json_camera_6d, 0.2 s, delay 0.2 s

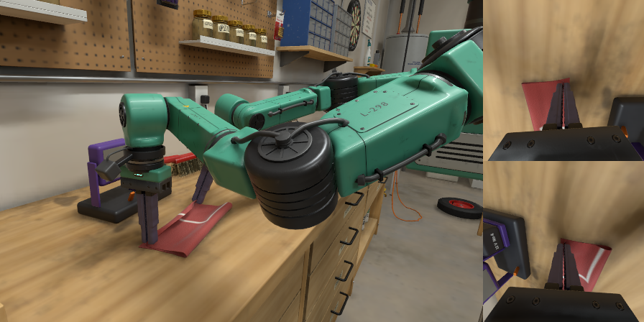R -106 90 727, -37 91 20, 88 41 -23, 2. L -173 141 555, -3 96 27, -95 -11 30, 3. Camera 1207, 3 -96 -27
{"right": {"position": [-0.106, 0.090, 0.727], "rotation": [0.289, -0.088, 0.953, 0.881, 0.413, -0.229], "gripper": 0.002}, "left": {"position": [-0.173, 0.141, 0.555], "rotation": [-0.320, 0.244, -0.915, -0.947, -0.114, 0.301], "gripper": 0.003}}

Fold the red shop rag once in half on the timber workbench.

{"right": {"position": [-0.105, 0.090, 0.727], "rotation": [0.289, -0.088, 0.953, 0.881, 0.414, -0.229], "gripper": 0.029}, "left": {"position": [-0.173, 0.141, 0.555], "rotation": [-0.321, 0.244, -0.915, -0.947, -0.114, 0.301], "gripper": 0.030}}
